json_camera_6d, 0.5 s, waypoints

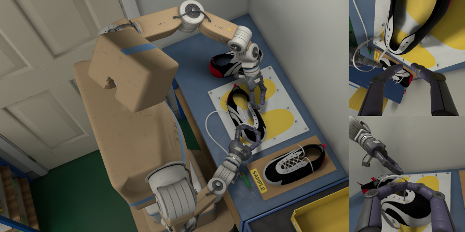R 311 44 1657, 55 -77 33, 80 60 6, 0, tips 0 -8 131, 0 5 132. L 340 -47 1690, 30 81 51, 59 -58 57, 16, tips 0 16 146, 0 -16 146. Base. Camera 1660, -12 -41 -90
{"right": {"position": [0.311, 0.044, 1.657], "rotation": [0.247, -0.229, -0.942, 0.800, 0.596, 0.065], "gripper": 0.000, "thumb": [0.000, -0.008, 0.131], "index": [0.000, 0.005, 0.132]}, "left": {"position": [0.340, -0.047, 1.690], "rotation": [-0.750, -0.129, 0.649, 0.588, -0.579, 0.565], "gripper": 0.016, "thumb": [0.000, 0.016, 0.146], "index": [0.000, -0.016, 0.146]}, "base": [0.000, 0.000, 0.000]}

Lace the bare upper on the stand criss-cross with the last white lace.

{"right": {"position": [0.308, 0.047, 1.666], "rotation": [0.256, -0.220, -0.941, 0.787, 0.613, 0.071], "gripper": 0.000, "thumb": [0.000, -0.002, 0.127], "index": [0.000, -0.006, 0.126]}, "left": {"position": [0.340, -0.047, 1.690], "rotation": [-0.750, -0.128, 0.649, 0.588, -0.579, 0.565], "gripper": 0.016, "thumb": [0.000, 0.016, 0.146], "index": [0.000, -0.016, 0.146]}, "base": [0.000, 0.000, 0.000]}
